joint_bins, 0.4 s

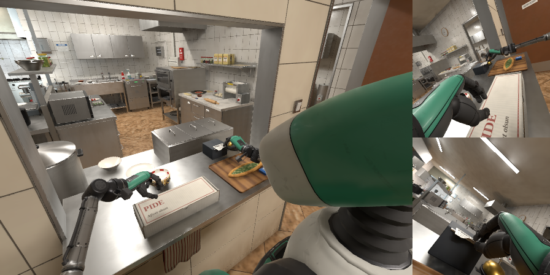R joints 40 34 -20 51 -29 9 67, 730 -423 90, 81 1 -59, 59 1 81, 0, tips 15 38 125, 25 52 126, 6 52 126, -10 40 66, -21 39 59. L joints 47 34 -37 79 102 -62 -39, 549 80 121, -3 -52 -85, -50 75 -44, 17, tips 15 -30 125, 24 -63 125, 7 -63 126, -10 -40 66, -21 -39 60. Torso joints 428. Base. Camera -13 246 606, 74 -52 -42, -58 -82 0

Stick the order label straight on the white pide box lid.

127 128 128 129 128 128 128 1 130 143 121 125 120 125 127 121 124 128 128 126 129 128 125 128 128 128 129 128 128 128 45 128 128 128 128 128 128 128 128 128 128 128 128 128 128 128 128 128 128 128
